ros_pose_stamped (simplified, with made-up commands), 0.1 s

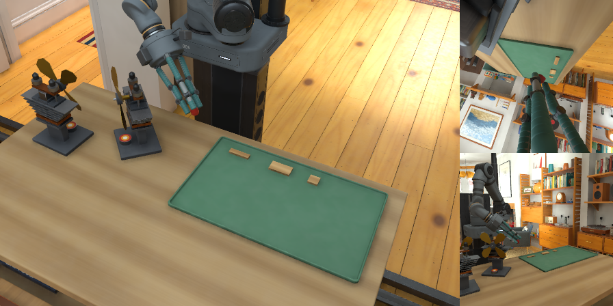R 374 122 157, 31 70 -65, -61 -38 -70, 25. Base. Camera 1231 650 899, -67 -32 -67, -46 89 3
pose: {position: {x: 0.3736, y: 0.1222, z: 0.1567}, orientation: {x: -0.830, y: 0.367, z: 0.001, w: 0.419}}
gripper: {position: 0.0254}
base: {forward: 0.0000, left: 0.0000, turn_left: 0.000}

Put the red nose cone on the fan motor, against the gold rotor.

pose: {position: {x: 0.3849, y: 0.1009, z: 0.2097}, orientation: {x: -0.794, y: 0.478, z: 0.096, w: 0.364}}
gripper: {position: 0.0184}
base: {forward: -0.0001, left: 0.0000, turn_left: 0.000}
